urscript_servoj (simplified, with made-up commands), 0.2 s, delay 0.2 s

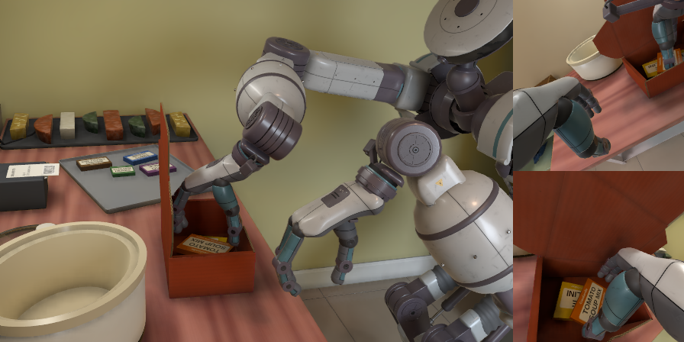R joints 137 1 -98 76 -111 100 -68, 832 170 74, 0 -1 -100, 77 -64 1, 101, tips 21 -2 153, 30 118 155, 6 119 154. L joints 75 53 -4 113 54 -103 21, 712 438 120, 0 0 -100, -100 0 0, 58, tips 21 -19 153, 30 -97 154, 6 -97 155. Torso joints 280. Base. Camera 1052 1159 613, -28 -88 -37, -96 28 5
right: servoj([2.3997, 0.0142, -1.7173, 1.3204, -1.9443, 1.7440, -1.1949])
right: rq_move(39)
right: set_thumb([0.021, -0.002, 0.153])
right: set_index([0.030, 0.118, 0.155])
right: set_middle([0.006, 0.119, 0.154])
left: servoj([1.3056, 0.9168, -0.0680, 1.9793, 0.9497, -1.7915, 0.3705])
left: rq_move(131)
left: set_thumb([0.021, -0.019, 0.153])
left: set_index([0.030, -0.097, 0.154])
left: set_middle([0.006, -0.097, 0.155])
set_torso([0.280])
set_base([0.000, 0.000, 0.0000])

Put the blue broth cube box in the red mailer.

right: servoj([2.4398, 0.0299, -1.6919, 1.3295, -1.9155, 1.7771, -1.2118])
right: rq_move(72)
right: set_thumb([0.021, 0.007, 0.153])
right: set_index([0.030, 0.110, 0.155])
right: set_middle([0.006, 0.110, 0.154])
left: servoj([1.3063, 0.9168, -0.0683, 1.9806, 0.9496, -1.7925, 0.3714])
left: set_middle([0.006, -0.097, 0.154])
set_base([0.000, 0.000, -0.0001])
